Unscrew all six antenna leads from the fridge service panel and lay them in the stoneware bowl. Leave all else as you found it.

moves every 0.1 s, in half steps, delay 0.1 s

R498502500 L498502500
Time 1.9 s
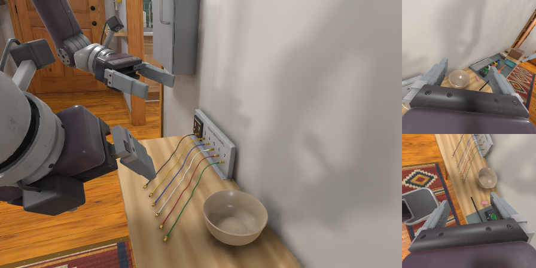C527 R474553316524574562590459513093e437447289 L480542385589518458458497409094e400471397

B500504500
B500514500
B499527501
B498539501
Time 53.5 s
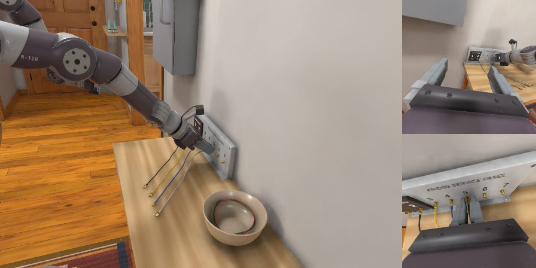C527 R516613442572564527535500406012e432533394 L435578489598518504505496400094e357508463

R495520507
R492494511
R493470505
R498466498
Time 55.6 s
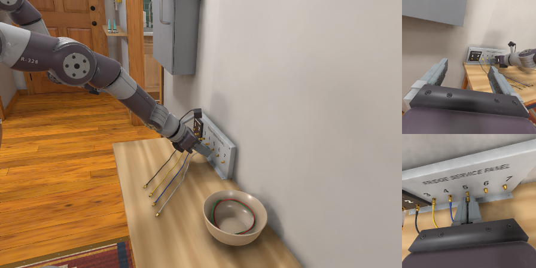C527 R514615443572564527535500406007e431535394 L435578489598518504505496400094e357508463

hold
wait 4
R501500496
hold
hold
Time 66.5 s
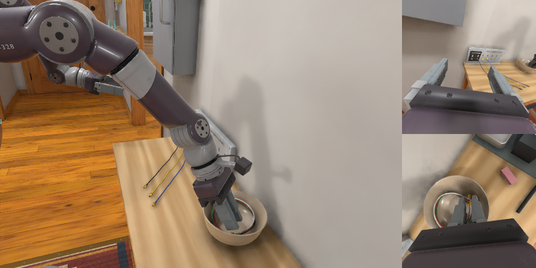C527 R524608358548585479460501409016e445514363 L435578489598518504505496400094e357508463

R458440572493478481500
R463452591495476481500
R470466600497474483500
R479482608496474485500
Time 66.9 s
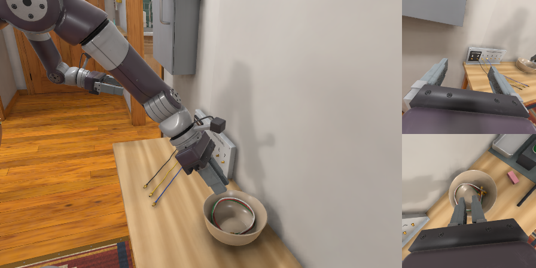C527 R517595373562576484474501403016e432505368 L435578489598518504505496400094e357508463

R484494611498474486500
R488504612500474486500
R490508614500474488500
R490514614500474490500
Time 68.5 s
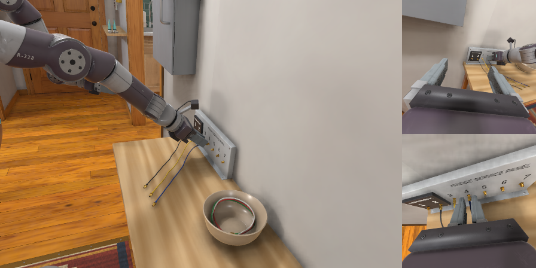C527 R510611452569564533535511407016e428535395 L435579489598518504505496400094e357508463

hold
hold
R500502498
hold
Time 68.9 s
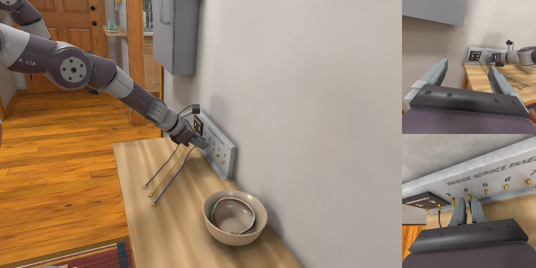C527 R511613453569564535535514407016e428538395 L435578489598518504505496400094e357508463

R500504498502500500500
R500508498510500504500
R502514500515500504500
R502510500512500504500
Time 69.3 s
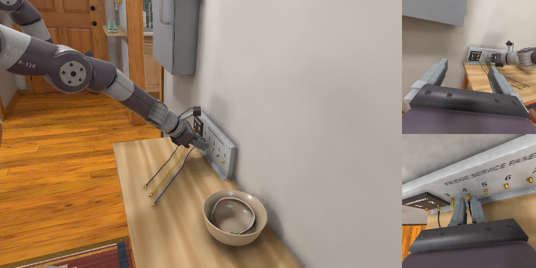C527 R511614453568563538535519408016e428539394 L435578489598518504505496400094e357508463

hold
hold
R498500500500500500484
hold
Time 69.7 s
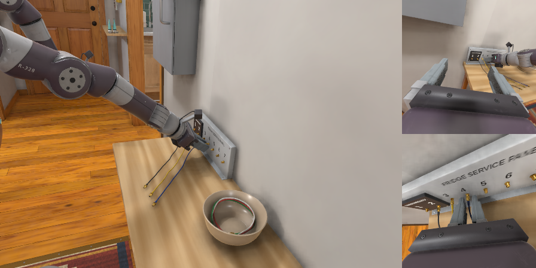C527 R512615453567563540534522409014e428542393 L435578489598518504505496400094e357508463

hold
hold
R500502498498500498500
R501502496485500494500
R501502496472500487500
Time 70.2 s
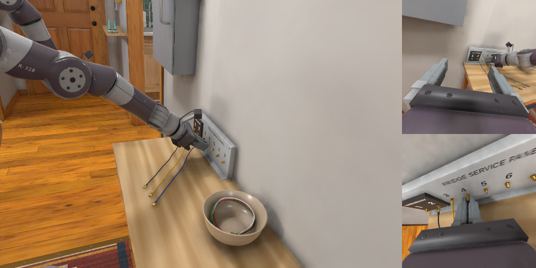C527 R512615453567563539535520408007e428542393 L435578489598518504505496400094e357508463

R501502496466500484500
R501502496466500486500
R501502496466500486500
R501502496468498487510
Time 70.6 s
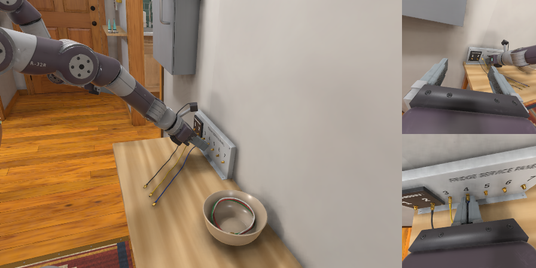C527 R512615452574564521534492407007e429537401 L435578489598518504505496400094e357508463

R501502496481498491505
hold
hold
R498498500
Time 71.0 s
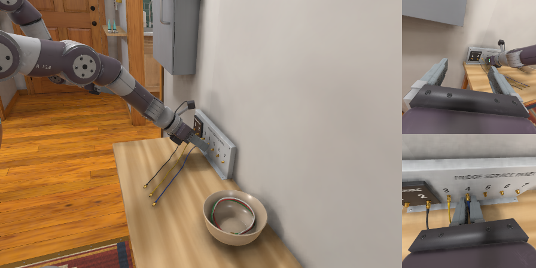C527 R512615452577562514534479409012e429538405 L435579489598518504505496400094e357508463

R497490506504500501500
R496482510506500503500
R500484500506500503500
R504494488508500503500
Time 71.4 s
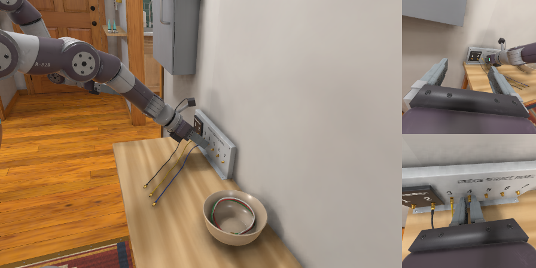C527 R512613453576563516534481408012e429537405 L435578489598518504505496400094e357508463

R504520485508500503500
R502536490508500503500
R498530500506500503500
R494512509506500503500
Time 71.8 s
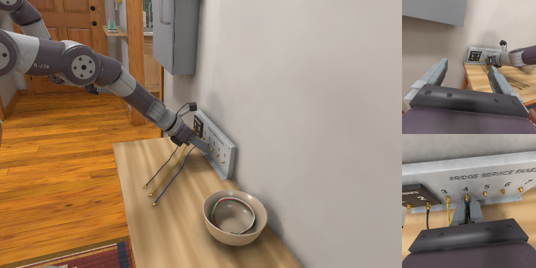C527 R512617452575564519535487407012e430538403 L435578489598518504505496400094e357508463

R494484511508500501500
R495464505508500501500
R499470496508500503500
R504492486506498503500
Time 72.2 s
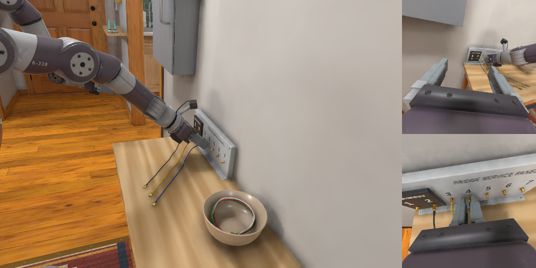C527 R512613453574564522535493406012e429536402 L435578489598518504505496400094e357508463

R504520486506500503500
R501538494508500503500
R497530504508500503500
R492508511506500501500
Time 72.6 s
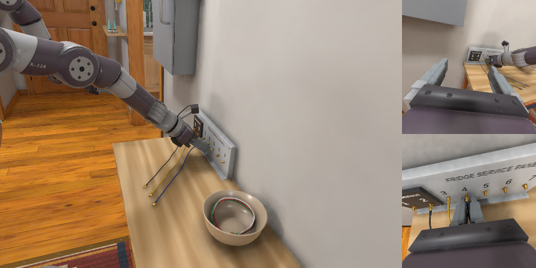C527 R512617452572564526535498407012e430538400 L435579489598518504505496400094e357508463

R491480507504500501500
R494466499
R499472492
R502492486
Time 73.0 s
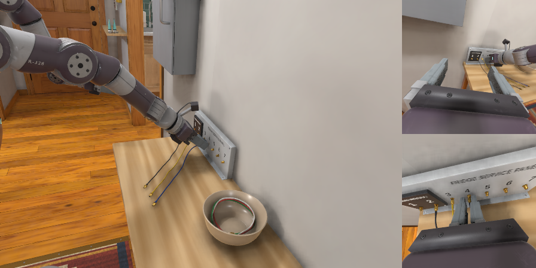C527 R512613453572564527535501406012e429536400 L435578489598518504505496400094e357508463

R504520488
R503536496
R497530504
R494508511
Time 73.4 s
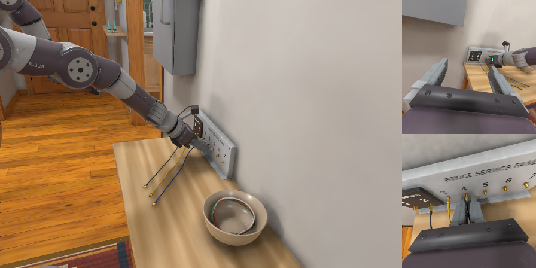C527 R512617452572564527535500406012e430539399 L435579489598518504505496400094e357508463

R492482509
R496464499
R501470492
R504492486
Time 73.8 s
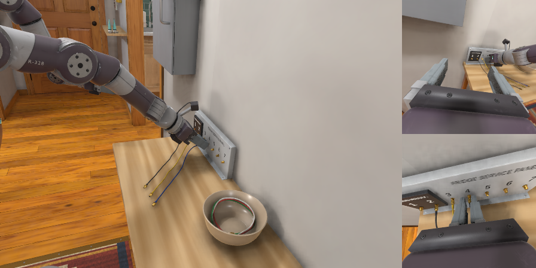C527 R512613453572564527535500406012e429536400 L435578489598518504505496400094e357508463

R504512488
R503520494
R498518500
R494508501
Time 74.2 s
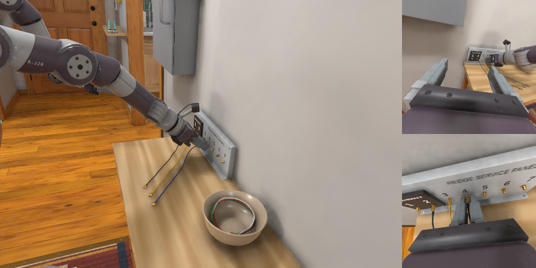C527 R512615452572564528536501407012e430537399 L435579489598518504505496400094e357508463

R494502501
hold
hold
R498502498500500500488
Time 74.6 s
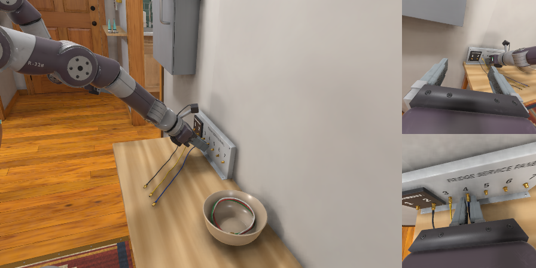C527 R512615452572564527535500406012e429538399 L435578489598518504505496400094e357508463

hold
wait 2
R498500498
R494500497
R491500494
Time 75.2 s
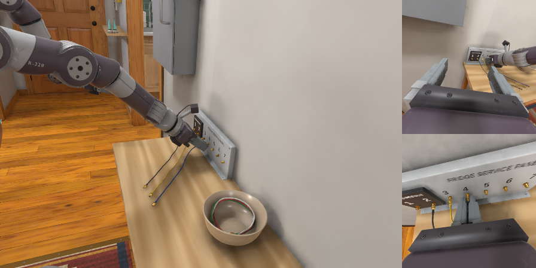C527 R512615452572564527535500406007e429538399 L435578489598518504505496400094e357508463

R491500494
hold
hold
hold
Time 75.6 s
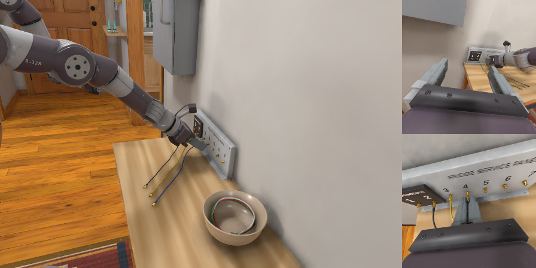C527 R510615452572564527535500407007e428537399 L435578489598518504505496400094e357508463

hold
hold
R501500496
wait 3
R489500494
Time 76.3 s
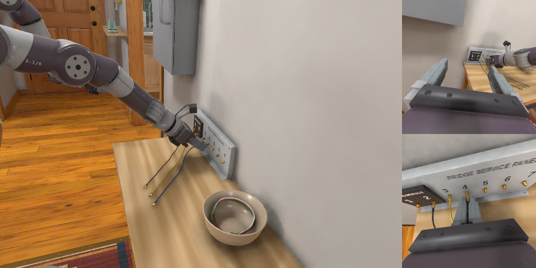C527 R511615452572564527535500406007e428537399 L435578489598518504505496400094e357508463

R476496486
R469490477500502500500
R467484468
R466478456500506500500
